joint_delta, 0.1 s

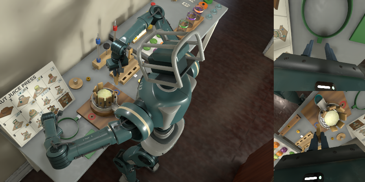R joints 111 23 -96 117 -72 84 -63, 336 -35 297, 1 -1 -100, 42 91 0, 11. L joints 82 66 -112 95 -97 61 -58, 427 384 49, 1 0 -100, -100 0 -1, 39. Torso joints 455. Base. Camera -175 659 1395, 26 -50 -82, -80 -59 11

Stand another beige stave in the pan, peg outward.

R459473471501446468501496 L500500500501500500500500 B500500500
